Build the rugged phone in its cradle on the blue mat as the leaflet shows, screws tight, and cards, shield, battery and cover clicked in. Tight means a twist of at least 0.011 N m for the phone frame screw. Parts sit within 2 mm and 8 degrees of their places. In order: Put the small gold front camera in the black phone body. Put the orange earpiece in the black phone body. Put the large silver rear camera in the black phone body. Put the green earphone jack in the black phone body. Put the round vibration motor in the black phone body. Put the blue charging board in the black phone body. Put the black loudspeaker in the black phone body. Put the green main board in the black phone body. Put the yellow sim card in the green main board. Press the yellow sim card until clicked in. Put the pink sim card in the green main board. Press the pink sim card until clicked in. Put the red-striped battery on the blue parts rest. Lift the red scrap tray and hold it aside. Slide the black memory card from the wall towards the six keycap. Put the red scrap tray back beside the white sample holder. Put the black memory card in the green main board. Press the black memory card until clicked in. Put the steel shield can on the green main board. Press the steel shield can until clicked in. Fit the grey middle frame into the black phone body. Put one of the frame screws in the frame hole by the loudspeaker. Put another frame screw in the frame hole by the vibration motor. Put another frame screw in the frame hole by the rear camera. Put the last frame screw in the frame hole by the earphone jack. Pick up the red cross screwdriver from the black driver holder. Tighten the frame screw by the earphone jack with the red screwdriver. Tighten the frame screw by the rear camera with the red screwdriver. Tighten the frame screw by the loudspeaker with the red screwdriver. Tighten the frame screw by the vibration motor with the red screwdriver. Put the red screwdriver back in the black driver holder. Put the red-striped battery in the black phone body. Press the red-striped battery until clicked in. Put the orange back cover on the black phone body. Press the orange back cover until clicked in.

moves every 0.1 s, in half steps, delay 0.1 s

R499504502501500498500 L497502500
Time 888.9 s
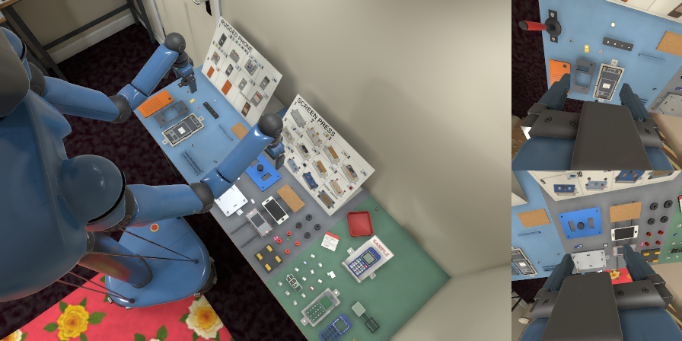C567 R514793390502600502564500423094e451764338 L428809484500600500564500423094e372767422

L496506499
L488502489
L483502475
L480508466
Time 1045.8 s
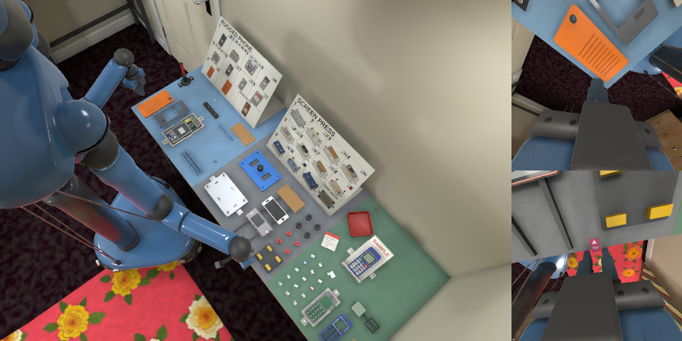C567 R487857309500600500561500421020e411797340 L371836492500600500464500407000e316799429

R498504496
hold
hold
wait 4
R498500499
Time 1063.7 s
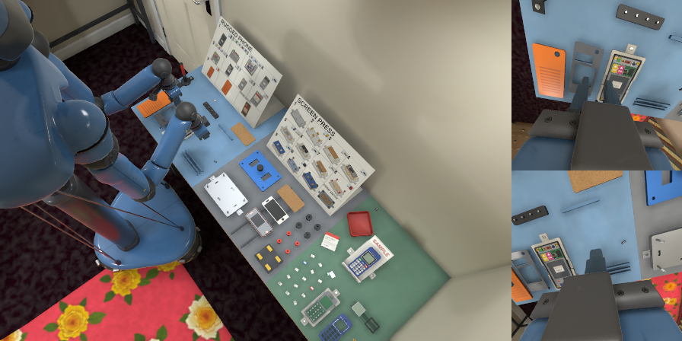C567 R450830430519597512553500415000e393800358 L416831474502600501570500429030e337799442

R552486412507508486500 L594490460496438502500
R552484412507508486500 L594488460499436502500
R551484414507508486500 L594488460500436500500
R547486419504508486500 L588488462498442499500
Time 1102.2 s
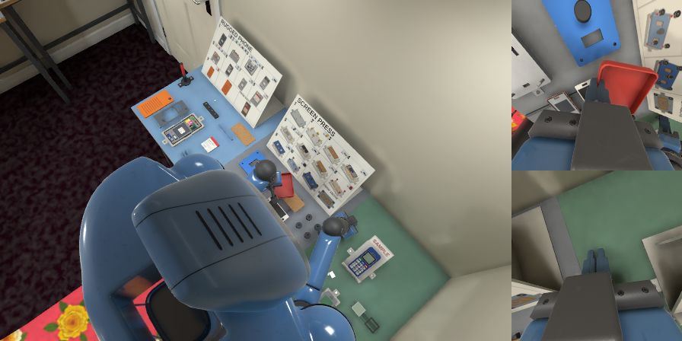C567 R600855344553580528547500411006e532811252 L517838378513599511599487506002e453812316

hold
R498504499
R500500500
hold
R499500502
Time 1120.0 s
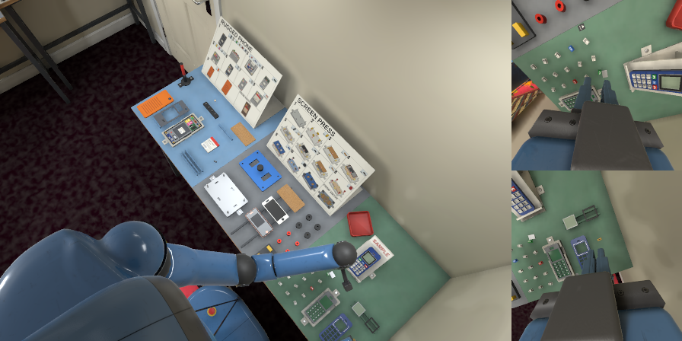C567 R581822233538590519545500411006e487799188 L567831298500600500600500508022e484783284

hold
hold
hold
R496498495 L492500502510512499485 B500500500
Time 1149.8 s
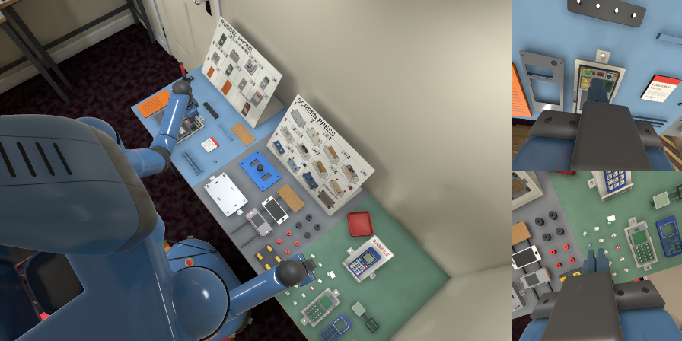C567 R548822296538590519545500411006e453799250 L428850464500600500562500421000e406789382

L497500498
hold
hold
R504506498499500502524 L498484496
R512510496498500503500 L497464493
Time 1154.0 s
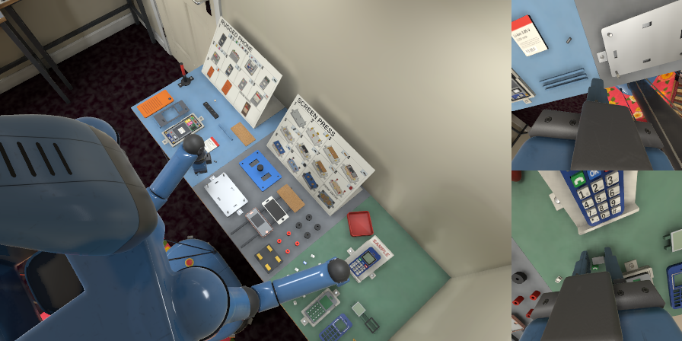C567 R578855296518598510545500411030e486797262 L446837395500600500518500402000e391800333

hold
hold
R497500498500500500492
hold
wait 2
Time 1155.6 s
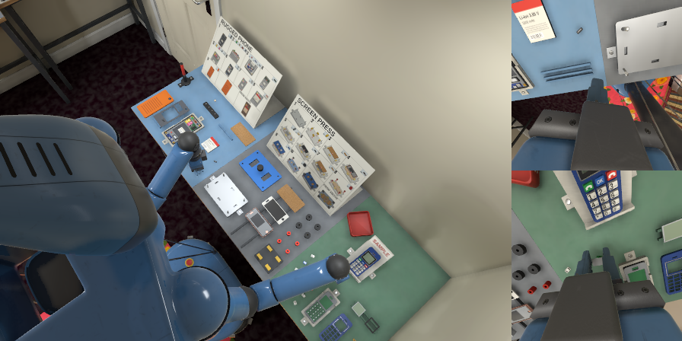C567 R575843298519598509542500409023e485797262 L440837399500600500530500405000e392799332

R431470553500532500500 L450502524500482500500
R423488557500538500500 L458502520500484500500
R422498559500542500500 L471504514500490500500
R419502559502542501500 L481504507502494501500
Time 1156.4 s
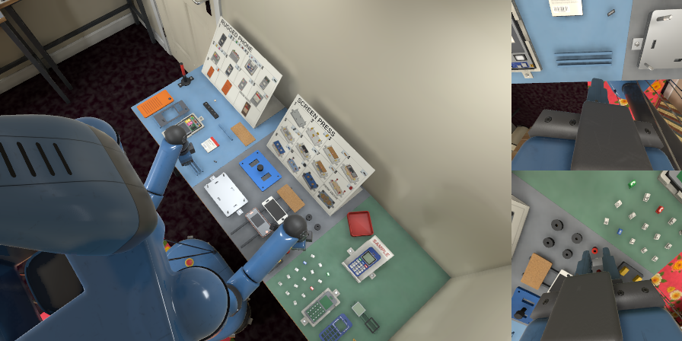C567 R542837323521598497485500401023e472799264 L430837404500600500543500410000e393799330

R418502561500542500500
R418502561502542501500
R418502561502542501500
R419500559502542501500 L496502499
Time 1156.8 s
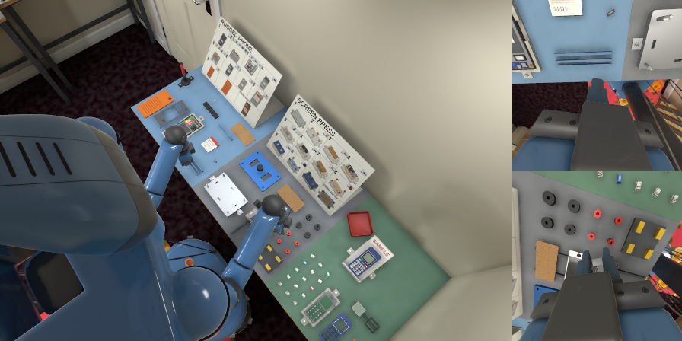C567 R525837336519598490454500411023e471799269 L430837404500600500543500410000e393799330

R419500559502542501500
R419500559502540501500
R423500557500534500500
R431500550499528502500
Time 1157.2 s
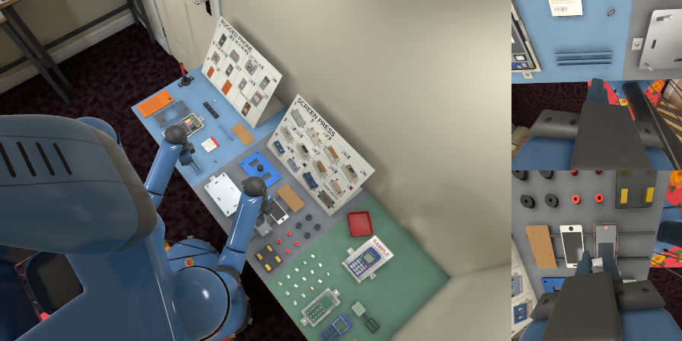C567 R507837349515598485429501429023e471797278 L430837404500600500543500410000e393799330

R442502540501518503500
R456502530502510501500
R471500522
R481500511
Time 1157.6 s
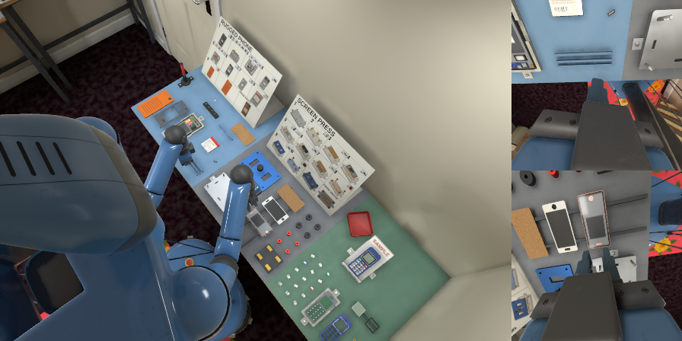C567 R496837358513598483421500438023e469794286 L430837405500600500543500410000e393799330

R489500505
hold
hold
hold
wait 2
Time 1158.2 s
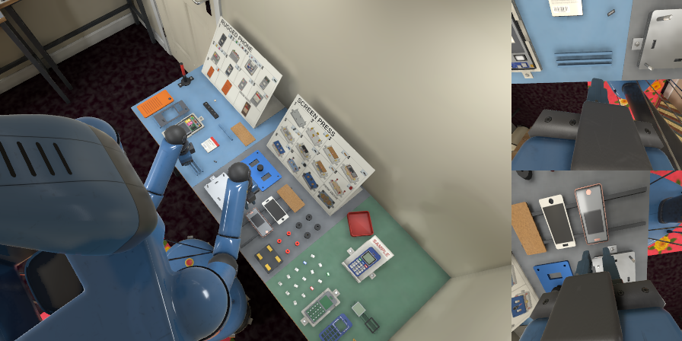C567 R494837359513598484421500438023e469794287 L430837404500600500543500410000e393799330

L496504499
R497502498
L496504499
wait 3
B500504500
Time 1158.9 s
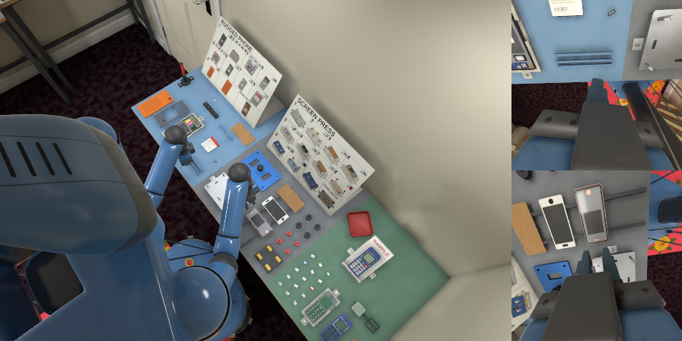C567 R494837359513598484421500438023e469794287 L430837405500600500543500410000e393799330

B501510500
B502517500
B502524500
L492506504 B502531500
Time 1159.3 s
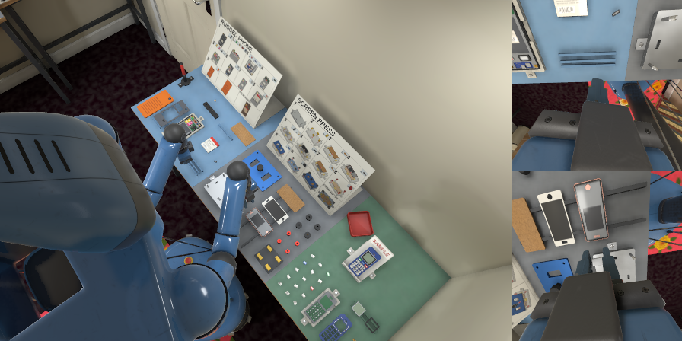C567 R493837362513598484421500438023e467794290 L428837407500600500543500410000e391799334

B503537500
B503542500
B504547500
B504550500
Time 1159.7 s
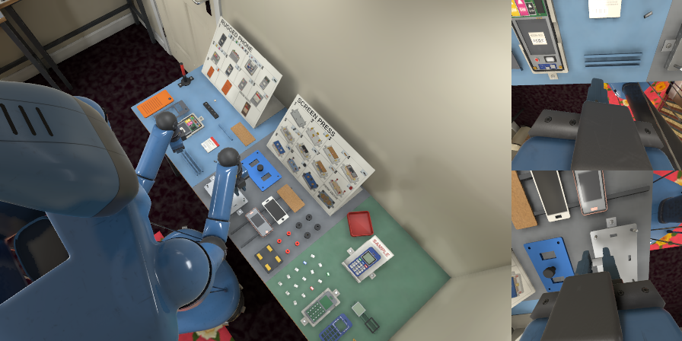C567 R483837376513598484421500438023e458794304 L419837421500600500543500410000e382799347

B504553500
B504557500
B505559500
B505560500
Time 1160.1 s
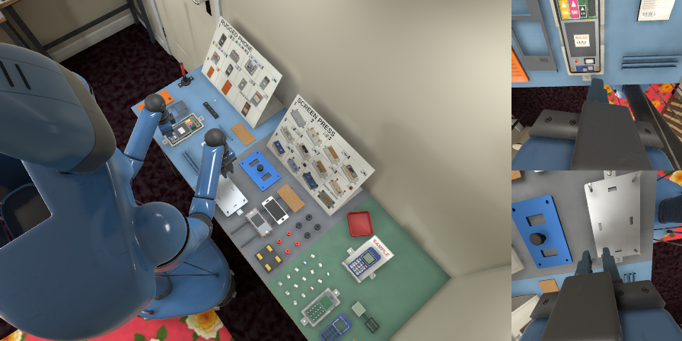C567 R470837395513598484421500438023e445794324 L406837441500600500543500410000e369799367

B505560500
B505560500
B505558500
B505556500
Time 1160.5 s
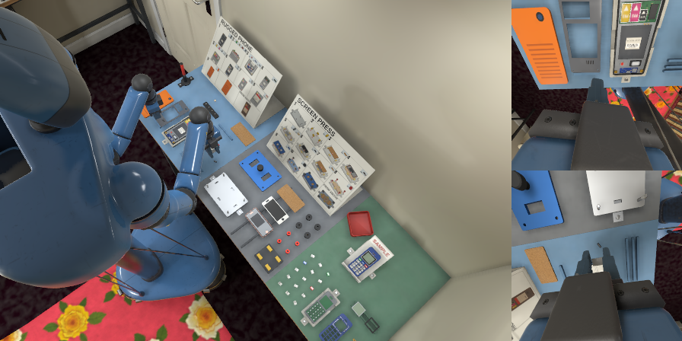C567 R455837419513598484421500438023e430794346 L391837464500600500543500410000e354799390

B504553500
B504549500
B503545500
B503540500
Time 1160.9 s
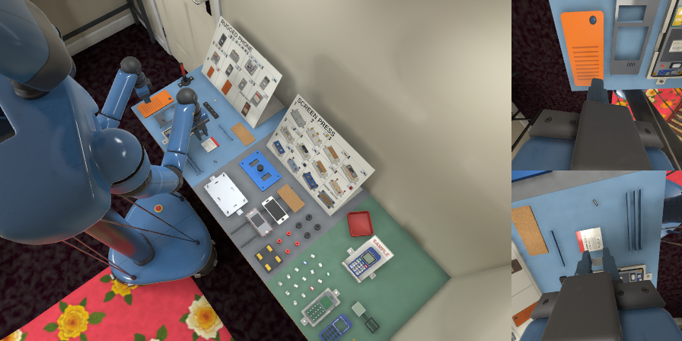C567 R442837439513598484421500438023e417794367 L377837484500600500543500410000e341799410

B503534500
B503528500
B502522500
B501515500
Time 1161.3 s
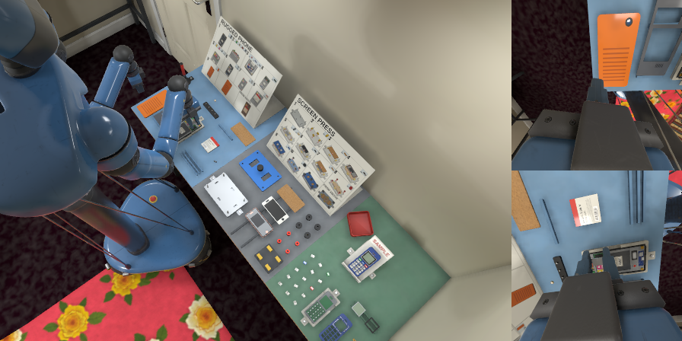C567 R433837452513598484421500438023e408794380 L369837498500600500543500410000e333799423

B500508500
hold
hold
hold
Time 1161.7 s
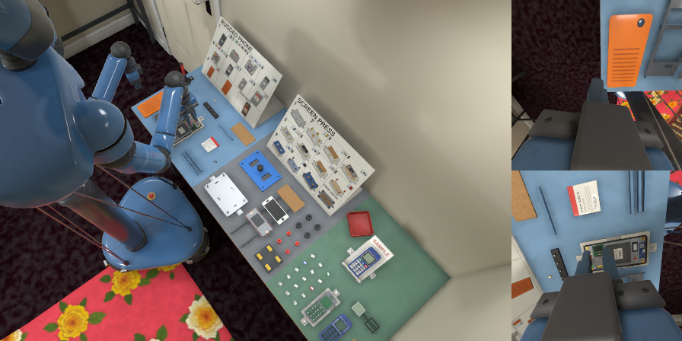C567 R431837456513598484421500438023e406794383 L366837501500600500543500410000e330799427

hold
hold
hold
hold
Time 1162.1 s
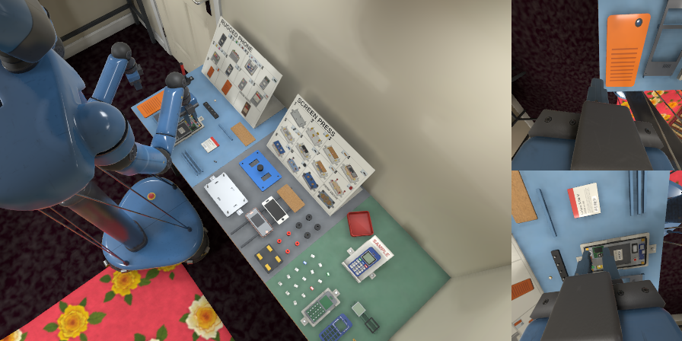C567 R431837455513598484421500438023e406794383 L367837501500600500543500410000e330799426

hold
hold
R499506494 L499498497
R499516494
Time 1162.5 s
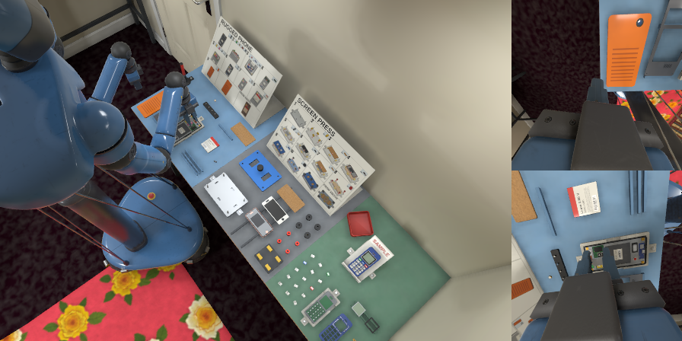C567 R431837455513598484421500438023e406794383 L366837501500600500543500410000e330799426

R498530496
R499540497
R501546496
R499544494
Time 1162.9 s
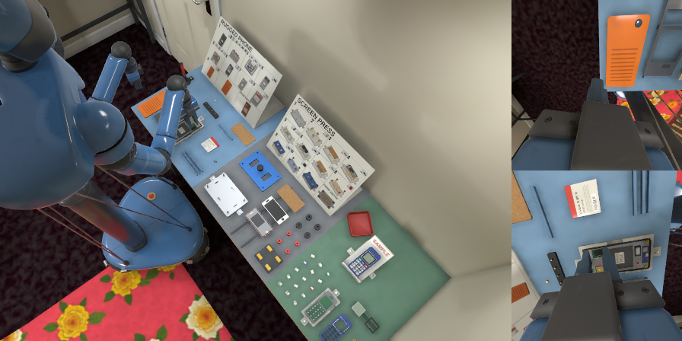C567 R432843455513598484421500438023e406794382 L367837501500600500543500410000e330799427

R499534494
R498520496
R497510498
hold
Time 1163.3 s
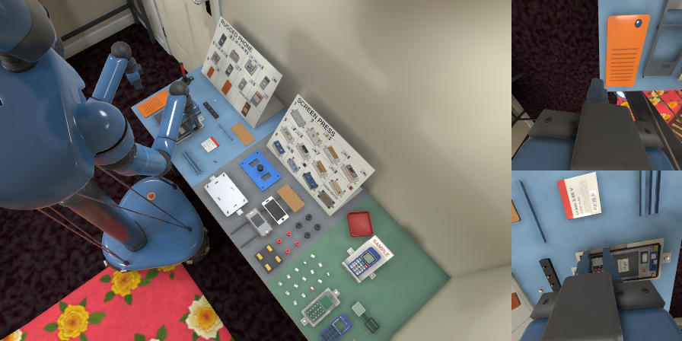C567 R432850454513598484421500438023e406795381 L367837501500600500543500410000e330799427

hold
hold
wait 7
R497504501
R497510501
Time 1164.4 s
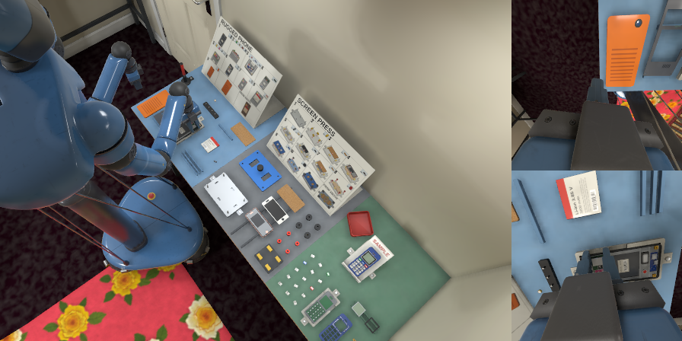C567 R432851454513598484421500438023e406795381 L367837501500600500543500410000e330799427

R496512499
R496510499
hold
R497502498500500500504
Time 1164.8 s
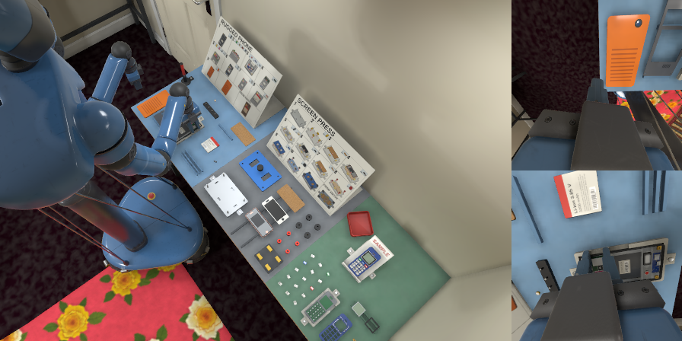C567 R432853455513598484421500438023e406795381 L367837501500600500543500410000e330799427

hold
hold
hold
hold
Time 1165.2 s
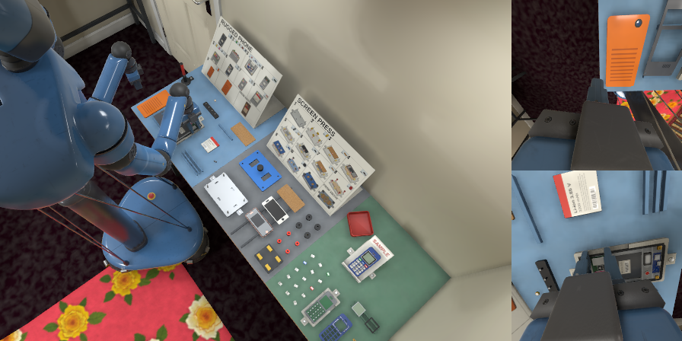C567 R432853454513598484421500438027e406795381 L367837501500600500543500410000e330799427

hold
R498496499
R498490499
R497490498
R497494498500500500473
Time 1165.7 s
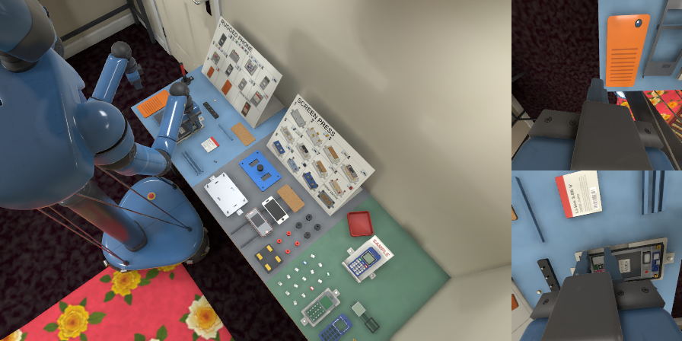C567 R432851455513598484421500438027e406794381 L367837501500600500543500410000e330799427

R496498499497500498500
R496500499495500497500
R496504499495500497500
R497508498495500497500
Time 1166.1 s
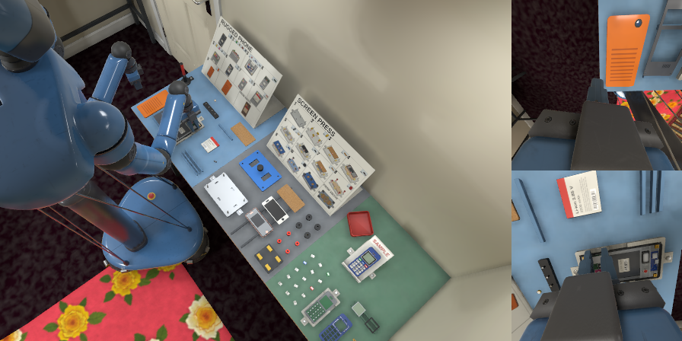C567 R432851455514597481421499438010e406794383 L367837501500600500543500410000e330799427

R497508498
R497506498499500497500
hold
R497502498
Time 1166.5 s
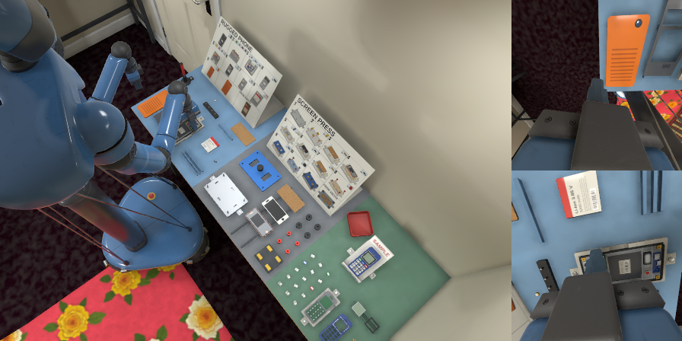C567 R432852455516597479421500439000e405794384 L367837501500600500543500410000e330799427

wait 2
R498502499
R498506499
R497510498
R497514498
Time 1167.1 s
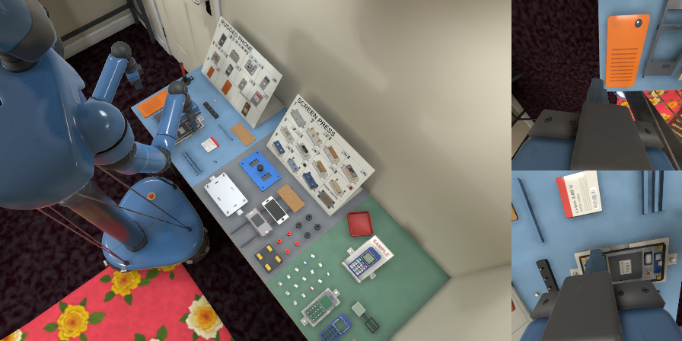C567 R432853455516597480421500439000e405794384 L367837501500600500543500410000e330799427

R498514496
R498514496
hold
L497504501
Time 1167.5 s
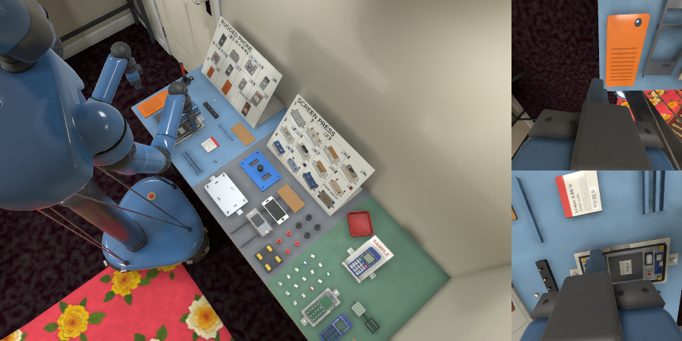C567 R432853455516597480421500439000e405793384 L367836500500600500543500410000e330799427

hold
R499500497502500501500
R498496496506500506500
R497492498512498511500
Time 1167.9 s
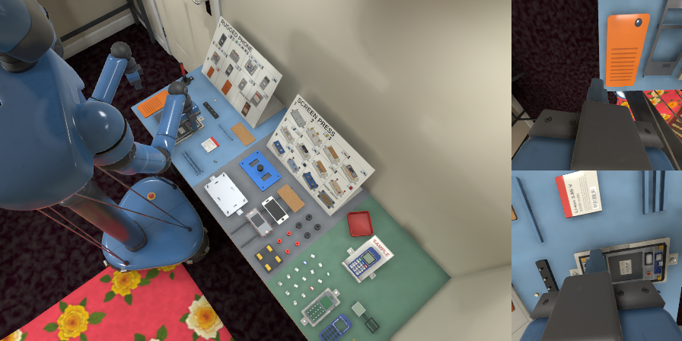C567 R432853455515597480421500439000e405794383 L367837501500600500543500410000e330799427

R496486499524498518500
R497482498532500524500
R498486496523500516500
hold
